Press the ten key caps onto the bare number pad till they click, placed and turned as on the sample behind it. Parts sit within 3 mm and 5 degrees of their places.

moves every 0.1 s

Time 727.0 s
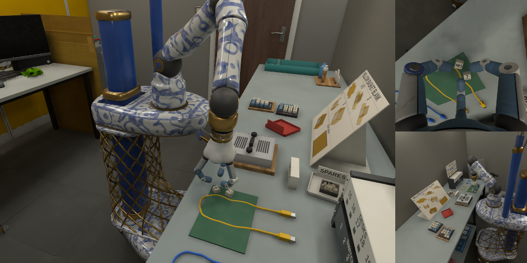C528 R520620393500600501599500515033t500475633i521512633m479512633e524502452

R499512498
R500506501
hold
hold
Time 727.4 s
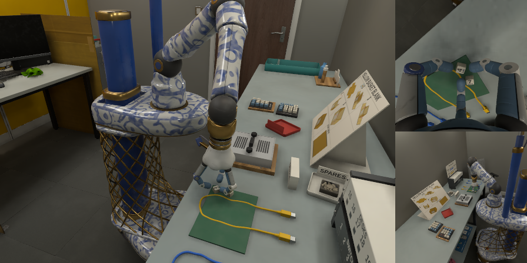C528 R520624392500600500599500514033t500475633i521512633m479512633e525504450

hold
hold
R500504500t500506500i496498500m505497500
R500507501500500499500
R501507500i496498500
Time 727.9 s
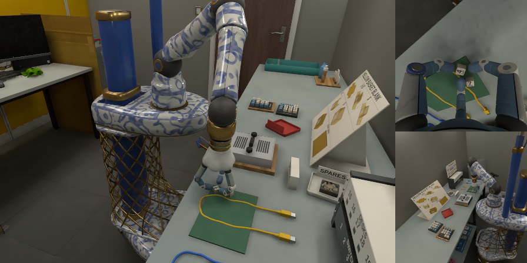C528 R520625392500600500599500514027t500479633i519511633m482510633e524504449

R500504500t500504500i496497500m505497500
R500502500t500503500i496497500m505497500
Rt500503500i496497500m505497500
Rt500499500i499500500m501500500
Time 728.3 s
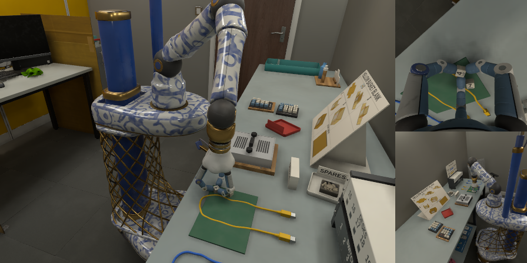C528 R520626392501600500599499514018t500483633i516509633m486508634e524505448

Rt500501498i497499498m503498497
Rt500502498i496498497m504498496
Rm504498497
Ri497498498
hold
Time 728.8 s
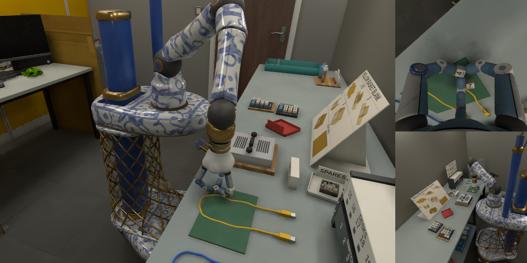C528 R520626392501600500599499514018t500482632i515508632m486508633e524505448

R500499500
R500495500
R500488501
R501478502
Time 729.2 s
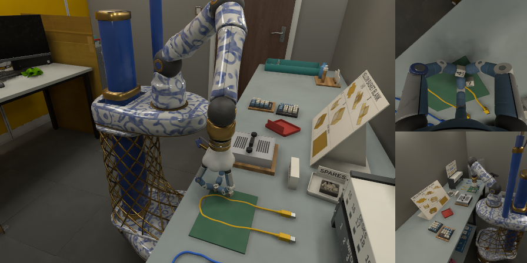C528 R520624393501600500599499514018t500482632i515508632m486508633e524504450

R502468504500499500500
R506458513500495500500e494476529
R511453524500491500500
R517457537500485501500
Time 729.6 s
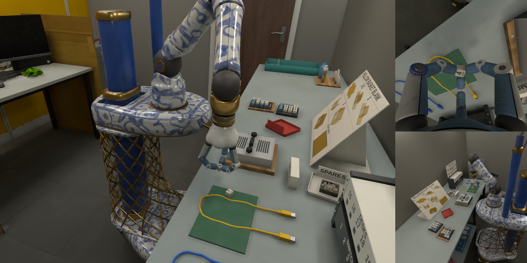C528 R523606399501600500598499522018t500482632i515508632m486508633e520493462

R521466548501481501500
R524477555501479500500
R526487559500477500500
R526495560500476501500e481485532
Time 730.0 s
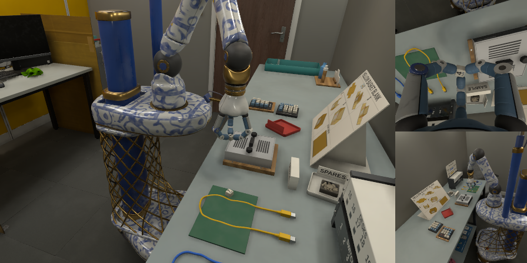C528 R532596422501600499586500551018t500482632i515508632m486508633e509481480

R527499561501476501500e484489527
R527500561501477500500e484492521
R526499560501477500500e485494518
R526499560501477500500e489496515
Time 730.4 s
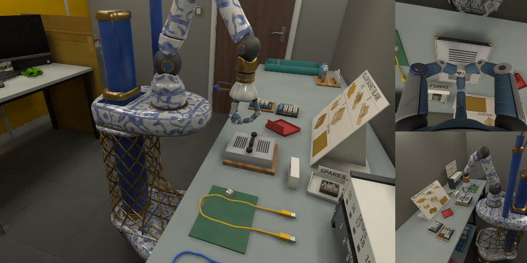C528 R544595449500600499563501578018t500482632i515508632m486508633e502477491

R526500560501477500500e494498514
R526500560501477500500e499499514
R526499560501477500500e502501515
R526500560501477500500
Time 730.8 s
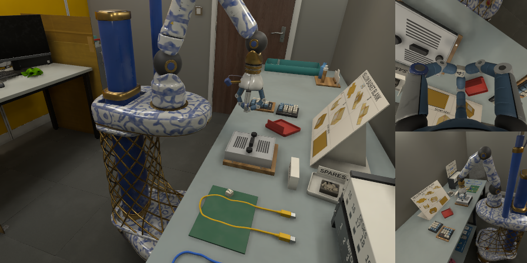C528 R554595472500600499536501593018t500482632i515508632m486508633e500476497

R526500560501477500500
R526500560501477500500
R527500560501476500500
R527500560502476500500
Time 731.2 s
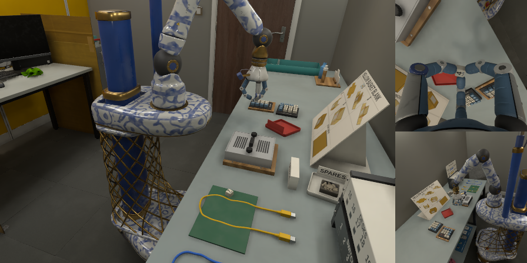C528 R566595502500600498496502600018t500482632i515508632m486508633e505479505

R527500560502477499500e517511523
R526500561501477499500
R526501561501477500500
R527503560501477500500
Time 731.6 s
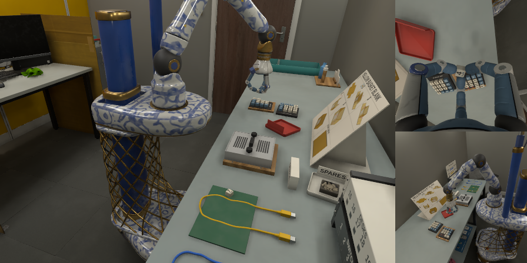C528 R576595526500600499465501594018t500482632i515508632m486508633e513485516

R527505560501477499500
R527513560501477499500m503498498e525529527
R526521558501477500500e527535529
R523531551501480500500
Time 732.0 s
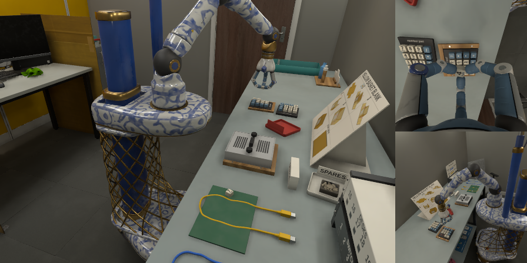C528 R589600555500600498432501573018t500482632i515508632m486507633e524497528

R519537542502484499500
R514536529502489499500
R509531517501493499500
R505522507
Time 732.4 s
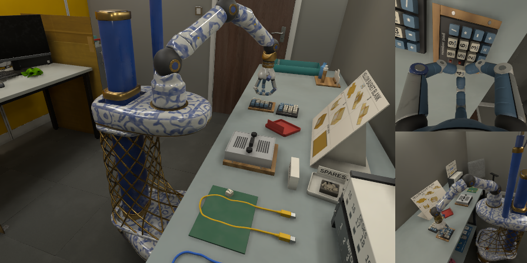C528 R594615569500600499419501559018t500482632i515508632m486507633e533512536

R502512501
R500506499
hold
hold
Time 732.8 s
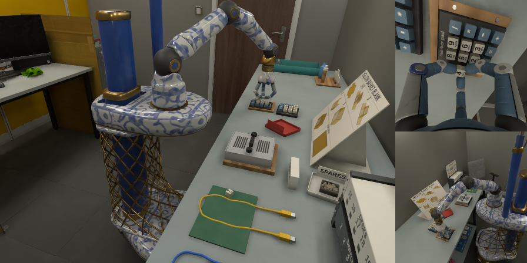C528 R595618570500600499419501559018t500482632i515508632m486507633e534514536

hold
hold
R500504500500501500500
R499507499
R499506499501501501500
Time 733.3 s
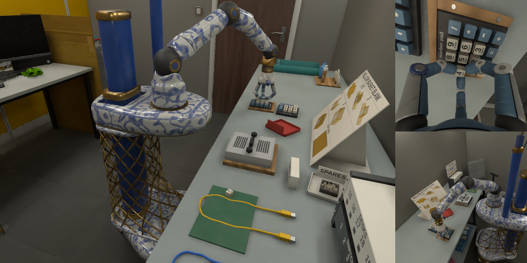C528 R595620570501600499420501560018t500482632i515508632m486507633e534515536

R500503500
R500502500500500500500
hold
hold
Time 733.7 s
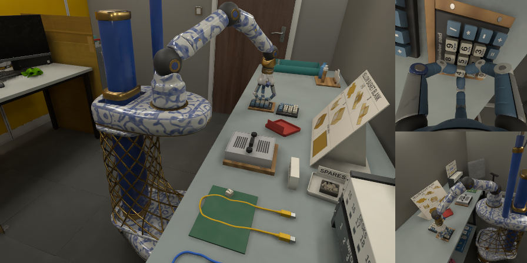C528 R595621570500600500420500560018t500482633i515508632m486507633e535515536

R500500500
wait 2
Rt500501499i499499499m501499499
R500500500500499500500t500499500i499500500m501500500
Ri501501500m499501500
Rt500498500i502501500m498501500
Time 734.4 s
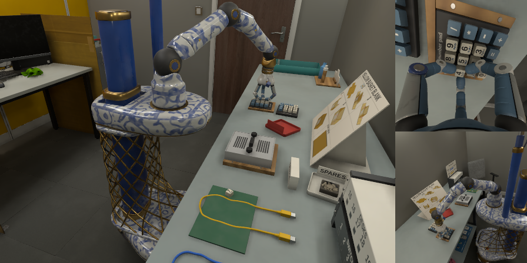C528 R595621570500600500420500559019t500481633i516508632m485508633e535515536

Rt500498500i503502500m498502500
Rt500498500m498501500
hold
Ri502501501
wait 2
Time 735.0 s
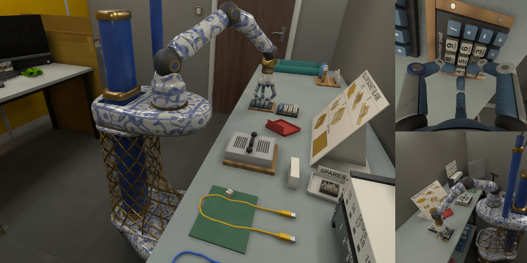C528 R595621570500600500420500559024t500479633i518510632m483509633e535515536

R500496500t500506500i497499501m505498500
R501493501
R501495501i496498501m505498500
R500498500t500504500i496498500m505498500
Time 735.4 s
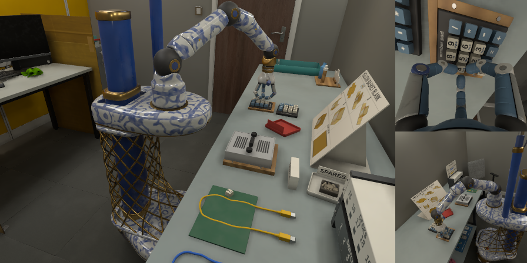C528 R595619570500600500420500559016t500485633i515509633m487507633e535515536

Rt500504500i496497500m505498500
R500500500t500504500i495497500m505497500
R500502500t500504500i495497500m505497500
R500504500t500504500i495497500m505497500
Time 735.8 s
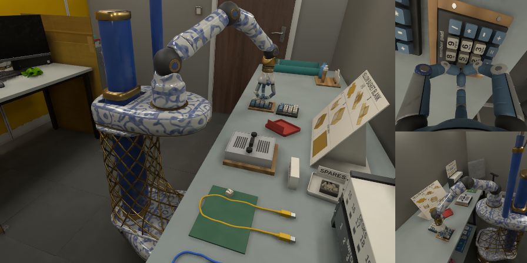C528 R595620570500600500420500559005t500489633i511506633m492504633e535515536

R500507499t500505500i495497499
R500510499t500505500i495497499m503498499
R500510499t500501499i499500499m501499499
R500511499t500508494i489494491m511493491
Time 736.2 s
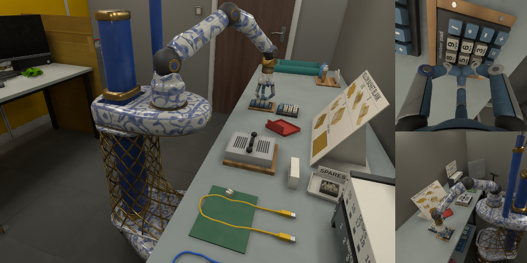C528 R595621570500600500420500559000t500492633i508505633m495504633e535516536

Rt500515488i480488481m520487480
Rt500520483i474485473m526484472
Rt500518485i476487476m525485474
hold
R499508499t500517486m524485475
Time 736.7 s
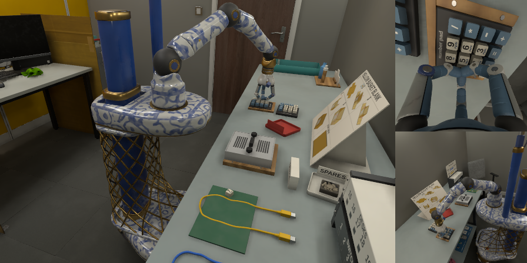C528 R595621570500600500420500559000t500494630i507503630m495503631e535516536

R499503499t500510491i484492485m516490484
R499497499t500494500i501502497m498500497
R500483498t500483502i513509501m485509501e493491500
R499468496500502500500t500482503i515510502m483510502
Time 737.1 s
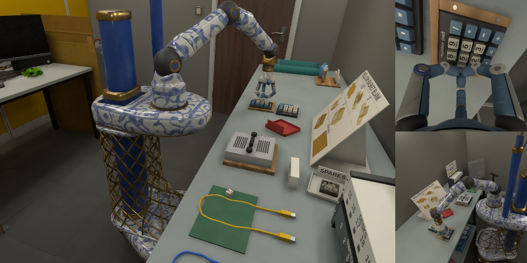C528 R595616570500600500420500560011t500484631i511506630m490506630e534514536

R495458489500508500500
R492455478500516500500i507504502
R487461465500525500500
R483470453499533501500
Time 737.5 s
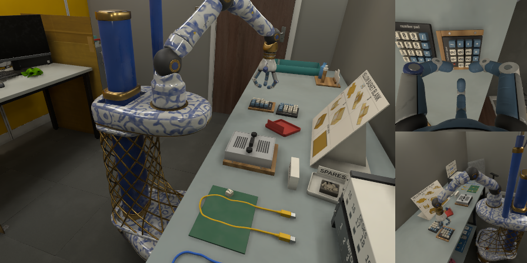C528 R590599558501600501441500581034t500475633i521512632m479513633e526500530

R480482444499540501500
R478491439499544501500e476474482
R476497437500545501500e478479484
R476499437499546501500
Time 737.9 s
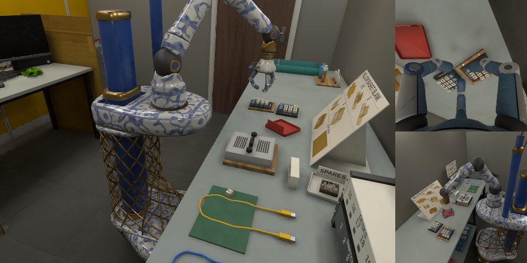C528 R581595531500600501503499600034t500475633i521512632m478513633e515488521

R476500437499546501500
R476500437499545501500
R477500436499545501500
R477501436499545501500
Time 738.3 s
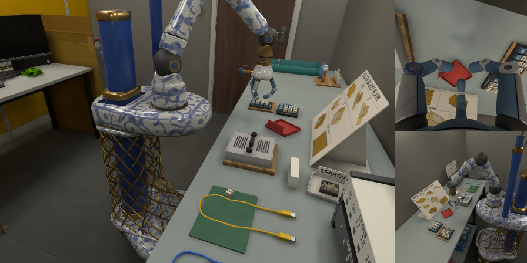C528 R571595503500600501566499575034t500475633i521512632m478513633e509482512

R476501437499545501500e493494487
R476500437499546500500e496496489
R477500437499546500500
R477500437499545501500
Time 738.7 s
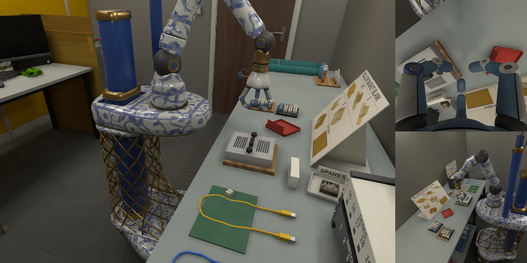C528 R561595475501600501599499515034t500475633i521512632m478513633e507479505

R477500437499545501500
R476501437499545501500
R476501437499545501500e520509489
R477500437499545501500e525512488
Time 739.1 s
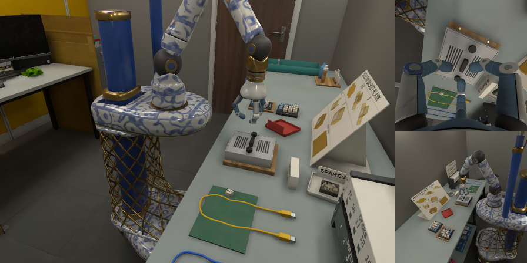C528 R550596448500600501585501448034t500475633i521512632m478513633e512481499

R477500437499545500500e527514483
R477501438499544500500
R476505437499544501500
R477511438499544501500
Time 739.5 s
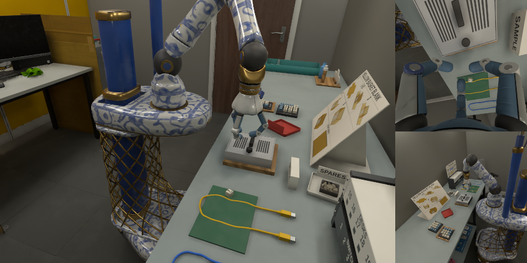C528 R542596423500600501541501409034t500475633i521512632m478513633e525489488

R477520438499544500500e531534458
R477528440498543500500e528540453
R480536447498538500500e521541452
R484541458499530500500e514540456
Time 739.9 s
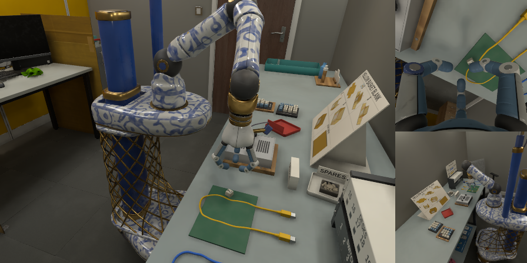C528 R531611395499600501472501404034t500475633i521512632m478513633e538506468

R489538472499521500500e508533467
R494531483499513499500e504523479
R498521493
R500512498
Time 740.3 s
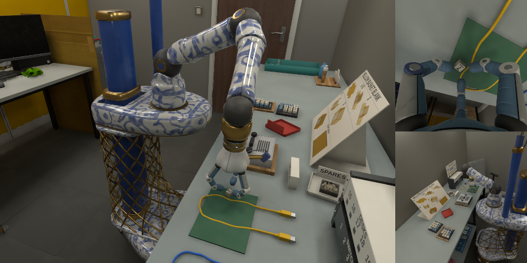C528 R529623388500600501456501410034t500475633i521512632m478513633e540518456

R500505500499500500500
R500502501
hold
hold
hold
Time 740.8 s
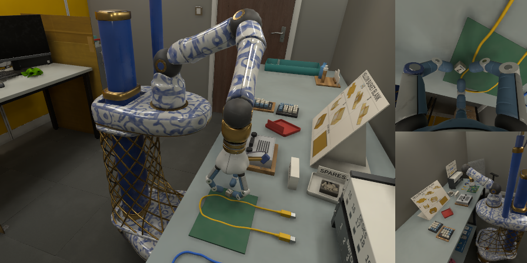C528 R529624388500600500456500410034t500475633i521512632m478513633e540518456

R501503501t500507499i496498500m504497500
R501506502500499500500
R500506502i496498500m504497500
R500504501t500503500i496498500m505498500
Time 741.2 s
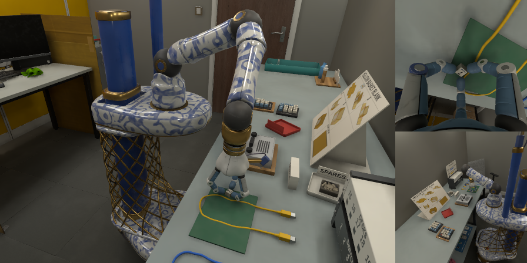C528 R529626389500600500456500410024t500481632i518510632m482510633e541519456

R500502500t500502500i496498500m505498500
Rt500503500i496498500m505498500
Rt500503500i496498500m504497500
Rt500499500i499500500m501499500
Rt500501498i497498497m503498497
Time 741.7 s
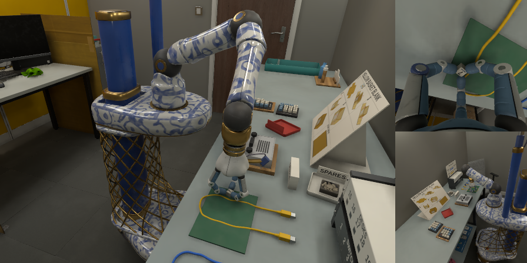C528 R529626389500600500456500410018t500483633i515509633m486508634e541519456

Ri496498497m504498497
Rm504498497
Rt500502499
R500499500
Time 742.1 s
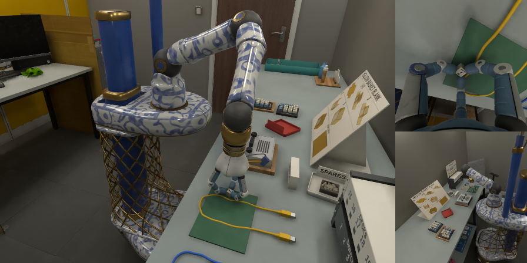C528 R529626389500600500456500410018t500482632i515508632m486508633e541519456

R500495500
R500489500
R501478502500499500500
R502467505500497500500
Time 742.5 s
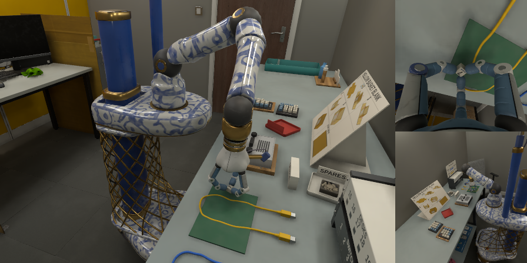C528 R529621389500600500457500410018t500482632i515508632m486508633e540516458

R506458513500492500500e495475524
R510454524500486500500e493470534
R516457538500479500500e489465543
R521466549501472501500
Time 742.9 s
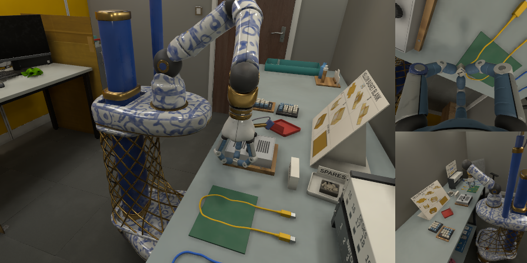C528 R532604397501600499472500404018t500482632i515508632m486508633e536502472

R524478556501468501500
R525488560501466501500
R525494561501465501500e478478541
R525498561501464500500e478482536
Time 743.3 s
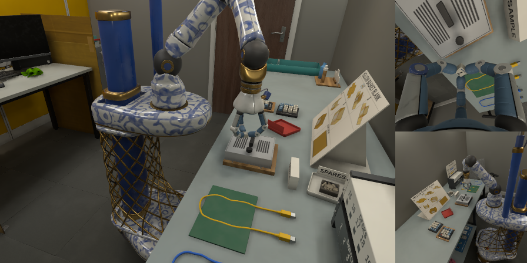C528 R544595425500600499527500404018t500482632i515508632m486508633e526489492

R526500561501464500500
R525500561501465501500
R525500561501466500500i497497498m503499498
R526500560501466500500
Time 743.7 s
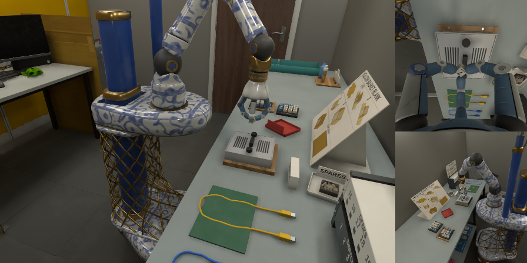C528 R555595452500600499573500432018t500482632i515508632m486508632e515483504

R525500560501465500500e486496518
R525499560501465500500e490498518
R525499560501465500500
R525500560501466500500
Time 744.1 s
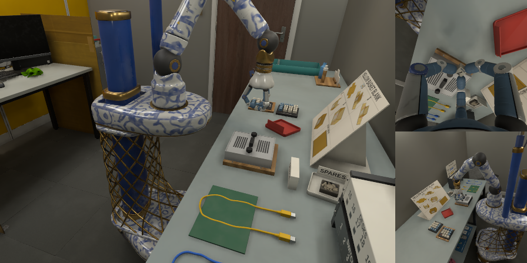C528 R566595480500600499598500480018t500482632i516507632m486508632e511482512

R525500560501466500500
R525500560501465500500
R525500560501466500500e506509518
R525500560501466499500e508512520
